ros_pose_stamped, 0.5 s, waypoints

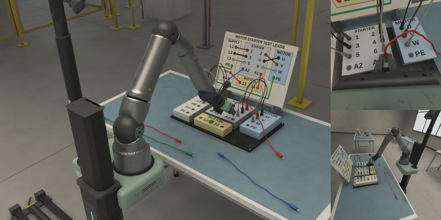R 619 -48 937, 70 -9 -71, -13 -99 0, 12. Base. Camera -710 -1002 1888, 60 63 -49, 70 -71 -7
pose: {position: {x: 0.6188, y: -0.0478, z: 0.9372}, orientation: {x: 0.922, y: -0.061, z: 0.381, w: 0.023}}
gripper: {position: 0.0116}
base: {forward: 0.0000, left: 0.0000, turn_left: 0.000}

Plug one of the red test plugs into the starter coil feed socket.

pose: {position: {x: 0.6173, y: -0.0475, z: 0.9322}, orientation: {x: 0.921, y: -0.061, z: 0.385, w: 0.026}}
gripper: {position: 0.0000}
base: {forward: 0.0000, left: 0.0001, turn_left: 0.000}
